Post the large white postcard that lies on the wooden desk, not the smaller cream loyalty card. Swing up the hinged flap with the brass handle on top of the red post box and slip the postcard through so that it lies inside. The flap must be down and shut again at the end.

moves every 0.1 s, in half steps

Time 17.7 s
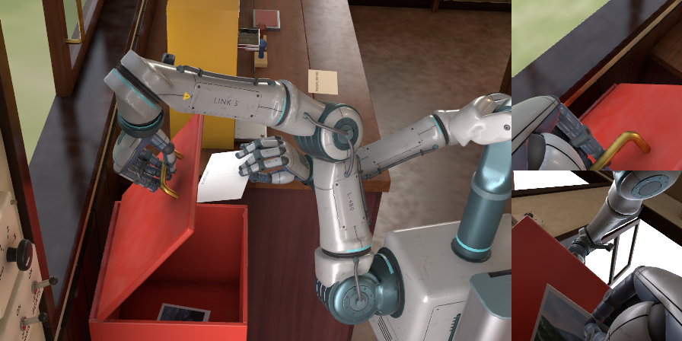C540 R509717511405516473493405469000t519551617i521561622m506556618r488572620l472574608e634704547 L477687474555582516583450474000t517463619i521448620m505457621r488452620l473450606e543671486

R472498466510476493500
R471506454511488488500
R470516446512498482500
R469522441512504479500
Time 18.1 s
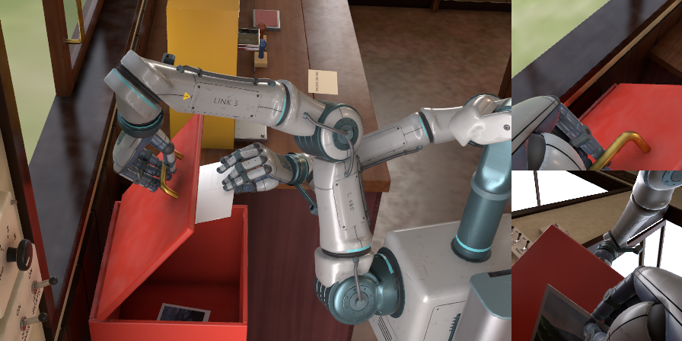C540 R502719501411527464488409460000t519551617i521561622m506556618r488572620l472574608e626699540 L477687474555582516583450474000t517463619i521448620m505457621r488452620l473450606e543671486

R470526438511508478500
R472526442511510478500
R473524446510508479500e475482464
R482516459509506484500e481494476
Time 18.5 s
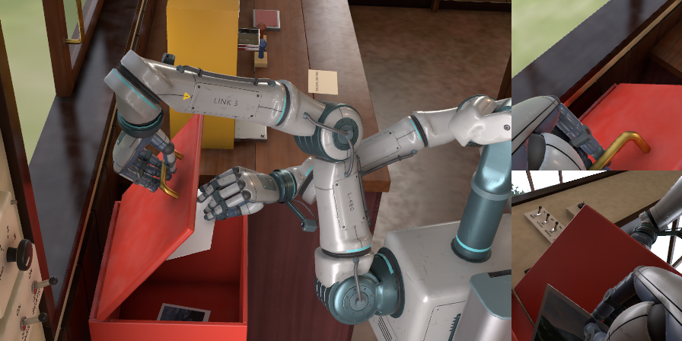C540 R495725489415545472471416454000t519551617i521561622m506556618r488572620l472574608e619695532 L477687474555582516583450474000t517463619i521448620m505457621r488452620l473450606e543671486

R489508474506504491500e490500490
R498502489e496502498
Re498500501
hold
